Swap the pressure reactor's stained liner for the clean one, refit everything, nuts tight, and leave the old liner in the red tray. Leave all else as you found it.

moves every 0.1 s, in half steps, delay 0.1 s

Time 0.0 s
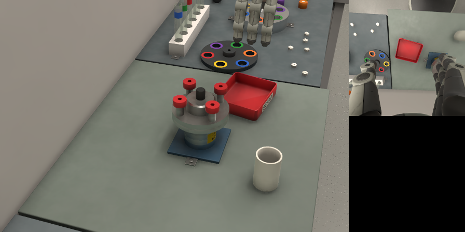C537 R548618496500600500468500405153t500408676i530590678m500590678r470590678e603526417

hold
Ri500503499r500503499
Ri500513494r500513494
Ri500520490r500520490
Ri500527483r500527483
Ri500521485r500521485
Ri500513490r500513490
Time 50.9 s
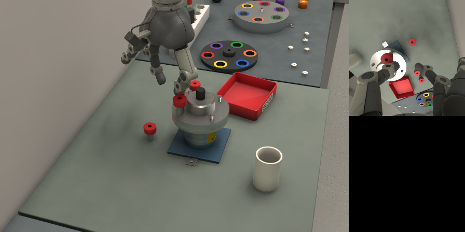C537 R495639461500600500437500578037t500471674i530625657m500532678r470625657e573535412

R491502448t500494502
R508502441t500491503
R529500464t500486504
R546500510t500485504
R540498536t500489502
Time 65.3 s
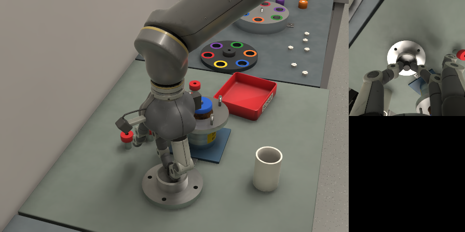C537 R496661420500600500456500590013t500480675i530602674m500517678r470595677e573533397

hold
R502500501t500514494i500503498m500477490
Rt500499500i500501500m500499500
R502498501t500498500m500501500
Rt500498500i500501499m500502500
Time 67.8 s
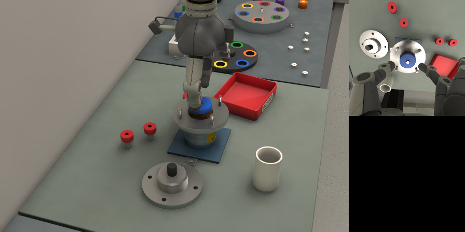C537 R512640455500600500529500596061t500457676i530625657m500541678r470625656e585528403

R500530500
R501514498
R500506500500500500500
hold
hold
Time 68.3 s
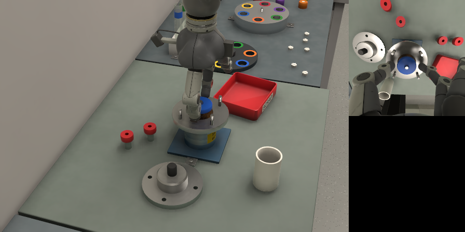C537 R512647455500600500532500595061t500457676i530625657m500541678r470625656e582530403

hold
Rt500505500m500495500
R500502500
Rt500505500m500495500
Rt500505500m500495500
Rt500505500m500495500
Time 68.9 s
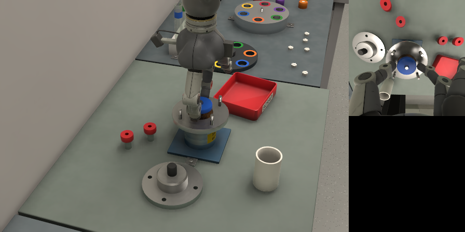C537 R512647455500600500532500595053t500461676i530625657m500536678r470625656e582530403

Rt500501500m500499500
Rt500504499i500498502m500493498r500498502
Rt500508498i500493506m500486496r500493506
R500496500t500512497i500493506m500481495r500493506
R500480500i500492506r500492506
R502464499t500512497i500492506m500482495r500492506
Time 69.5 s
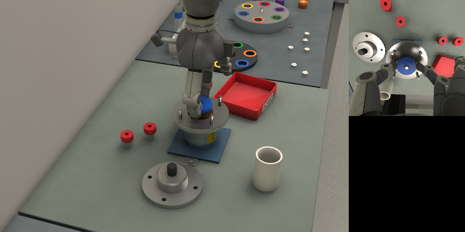C537 R512646455500600500532500595047t500463676i530619662m500533678r470619662e582530403

R507456496500508500500i500492506r500492506
R514460492500518500500i500492505r500492505
R533478478500522500500t500512497i500492505r500492505
R553500468500526500500i500492505r500492505
R568522460500528500500i500492505r500492505
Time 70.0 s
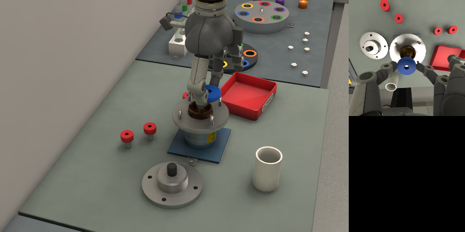C537 R518638451500600501545500589047t500464676i530607670m500533678r470607670e590526401

R573540456499526498500i500492504r500492504
R566558460499526498500
R553572468500528500500
R536582479500528500500i500497501r500496501
R521584488500524500500
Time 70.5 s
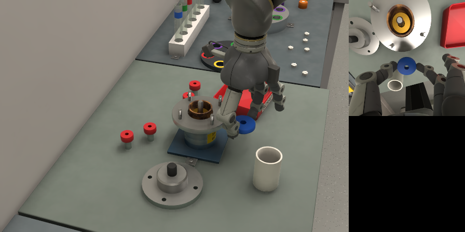C537 R536655441500600501569500572046t500464676i530597675m500533678r470596675e600523399

R509574495499516498500
R502558499500508500500
R500542500
R502526499
R500512500500500500500
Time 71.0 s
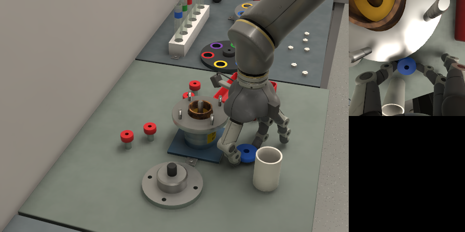C537 R537670440500600500575500566046t500464676i530595676m500533678r470594676e589526400

R500504500
R500502500
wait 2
Rt500506499m500491498
R500500500t500499500m500499500
Rt500498500m500501500
Rt500497500m500502500
Rt500497500m500504500
Rt500494500i500508496m500507500r500509496
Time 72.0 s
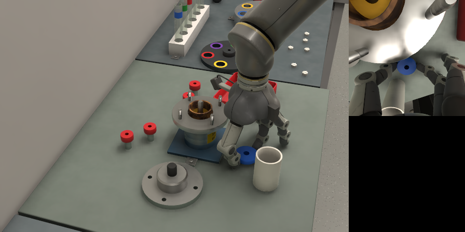C537 R537671440500600500575500566050t500462676i530595676m500535678r470594676e588527400

R500494500t500493500i500516491m500508500r500519490
R500486500t500493500i500517490m500507500r500518490
R500474500t500498500i500516490m500502500r500516490
R500470500i500512492r500512491
R500480500i500510492m500499500r500510492
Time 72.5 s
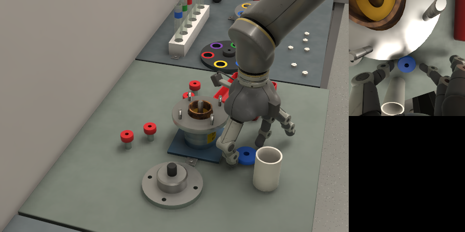C537 R537667440500600500575499566066t500455675i530613666m500544678r470614665e591526400

Ri500507494m500499500
hold
hold
R498476501500492500500t500504500m500496500r500501499
R494448502500482500500t500512500m500488500
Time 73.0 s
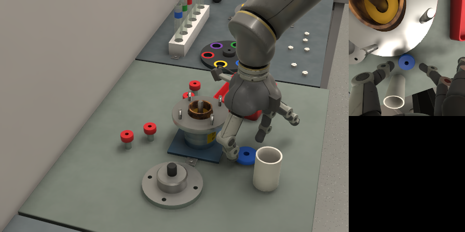C537 R537665440500600500575499566065t500455676i530624657m500543678r470624658e593525400

R486426508500478500500m500488500
R473416516500476500500t500512500m500488500
R456420527499474498500t500512500m500488500
R442432536499474498500t500512500m500488500
R431448541498474501500t500504500m500499500
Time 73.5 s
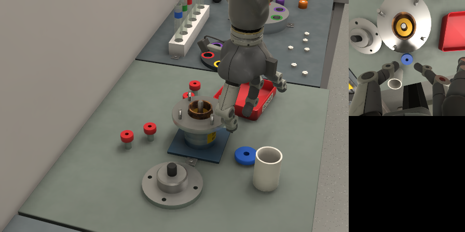C537 R529643445500600501557499582031t500471676i530624657m500525678r470624657e600524399

R429462543498474501500t500504499i500499501m500494498r500498502
R440482538500476500500t500503500i500501500m500497500r500501500
R452500528500476500500t500504500
R471522517500480500500t500504501m500498501
R488538508501488502500t500503499i500498501m500494498r500498501
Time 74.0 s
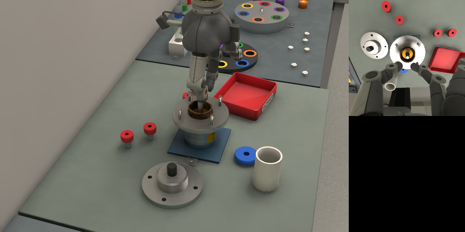C537 R514637454501600500537500593019t500477675i530625657m500519678r470625657e587527402

R497538503501494502500t500501500i500500499m500499500r500500499
R500526500i500503498r500503497e486504496
R502514499i500503497r500503497
R500506500i500504496r500503497
Ri500502498r500503497
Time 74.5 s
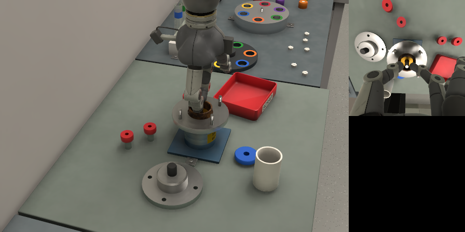C537 R512645455500600500532500595015t500479675i530623659m500517678r470621660e582529403

Rr500503497
Rr500503497
hold
Rt500503500m500496500r500507494
R500504500t500504500
R500506500m500495500
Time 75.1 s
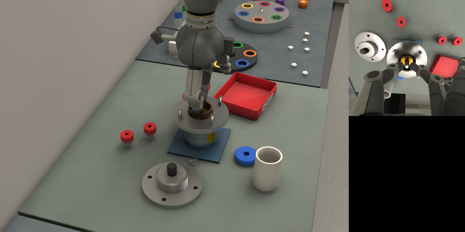C537 R512645455500600500532500595013t500480676i530625657m500516678r470620661e582529403

R502506499t500504500m500501500
Rt500503499i500499501m500493497
Rt500512495i500494505m500477490r500497503
Rt500521490i500493506m500464481r500493506
Rt500523488i500492506m500463478r500491508
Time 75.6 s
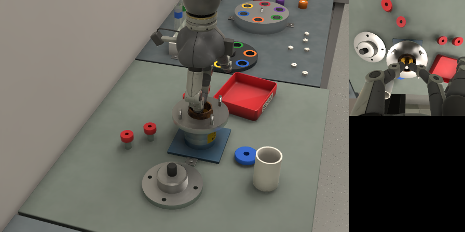C537 R512646455500600500532500595006t500484675i530621660m500513677r470623658e582529403

R500500500t500519491i500492506m500470484r500492506
Rt500513495i500492506m500478490r500492506
Rt500509496i500492505m500484493r500492506
R500496500i500492505
R500480500i500492505
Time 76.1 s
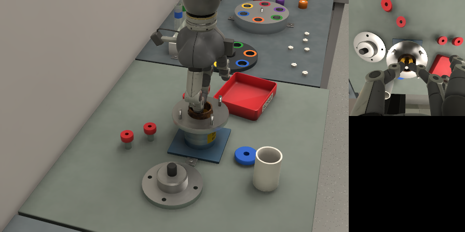C537 R512646455500600500532500595006t500483675i530608669m500513678r470608671e582529403

R500458500t500511495i500492505m500482491
R500432500t500514494i500492504m500478489
R500412500t500517493i500493503m500474487
R503408497t500519491i500494503m500471484
R510418491t500521490m500467482
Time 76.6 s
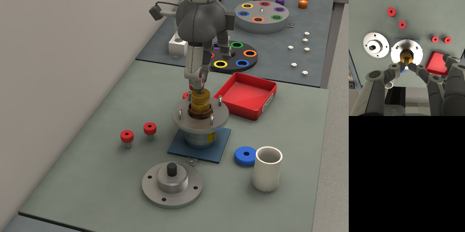C537 R512629455500600500532500595006t500484675i530597675m500513677r470607671e588527401

R524438474t500523488m500464479
R541456455
R559478437
R567496431
R571508428
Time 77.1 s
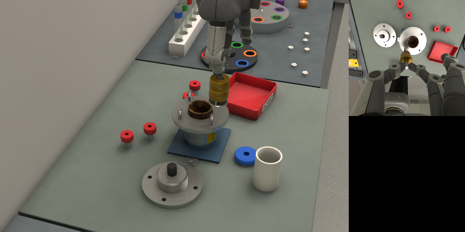C537 R523617443499600500532500595005t500485674i530595676m500513677r470607671e605522399

R569514428
R567520431
R561526437
R550530448
R535532463
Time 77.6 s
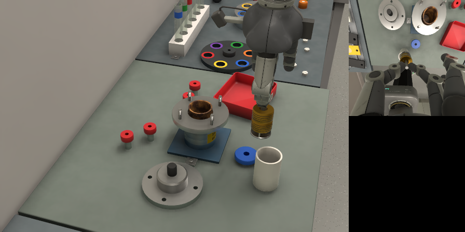C537 R541623424499600501532500595005t500485674i530595677m500513677r470607671e630522398

R517530480
R507524494
R502514499
R500504500
hold
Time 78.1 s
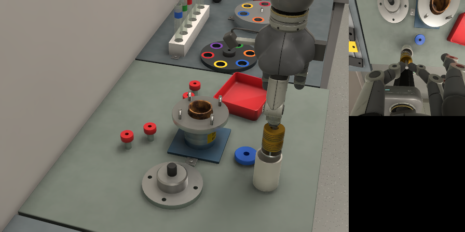C537 R545629421500600500532500595005t500485674i530595677m500513677r470607671e633522397

hold
R500500506
R500500508
R500504506
R501508502
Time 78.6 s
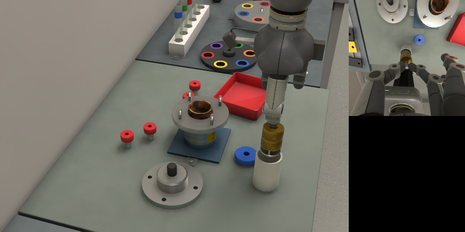C537 R545630422500600500532500595005t500485674i530595677m500513677r470607671e632522397

R500510500
R500508500
R500508500
R500508500
R500508500
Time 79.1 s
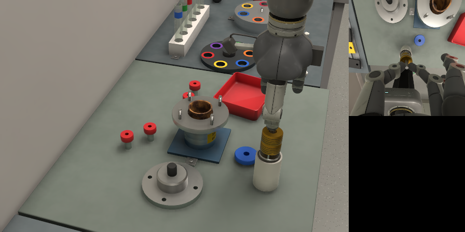C537 R545633422500600500532500595005t500485674i530595677m500513677r470607671e631522397

R500508500
hold
hold
hold
R500516500
R499534498
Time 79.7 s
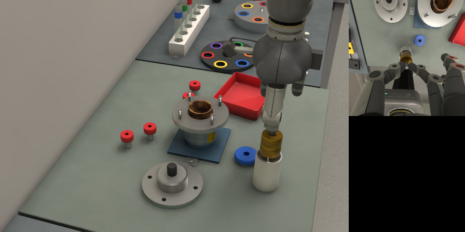C537 R545634422500600500532500595005t500485674i530595677m500513677r470607671e630522397

R499544498
R500546500
R502544499
R502538499
R500528500
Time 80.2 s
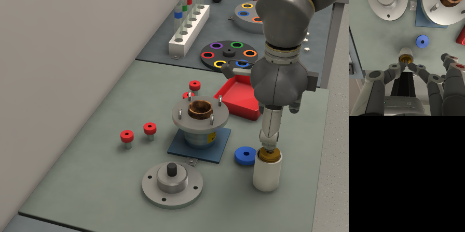C537 R545647422500600500532500595005t500485674i530595677m500513677r470607671e621521397

R500518500
R500508500
R500504500
hold
hold
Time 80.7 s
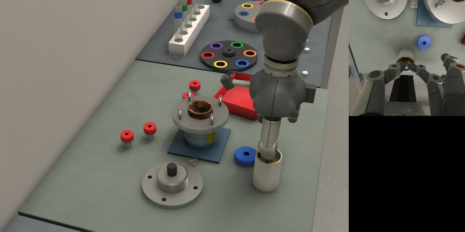C537 R545651422500600500532500595005t500485674i530595677m500513677r470607671e619521397

Rt500517492m500472485
Rt500506498m500490496
Rt500499500m500501500
R501500502t500498500m500502500
Rt500498500m500502500
R500498500
R500494500
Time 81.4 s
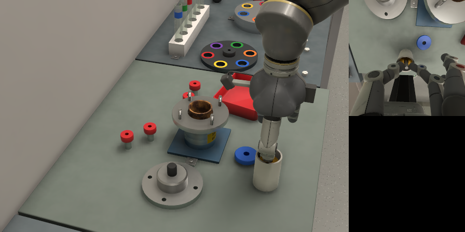C537 R545651422500600500532500595011t500482675i530595677m500515678r470607671e619521397

R500486500
R500476500t500500499
R500470500
R500480500i500507497m500502500r500504497
Rt500499501i500517491r500508494
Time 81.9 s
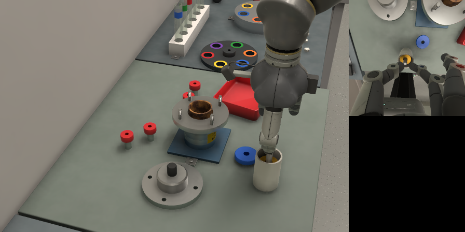C537 R545646422500600500532500595011t500481674i530595676m500516678r470608671e623521397

Ri500518489m500502500r500512491
Rt500499501i500515490r500510492
R499496502t500494501i500513490m500505500r500509492
R492480509t500486501i500511491m500514500
R481466520t500479500m500521500r500505496
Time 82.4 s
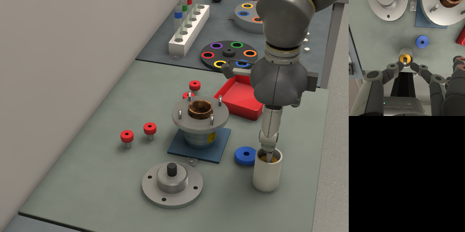C537 R545645422500600500532500595020t500478676i530619662m500520678r470619662e623521397

R460466541t500480500m500519500
R439474561t500487500r500505496
R427486571i500501499r500504496
R428492575
R428496575
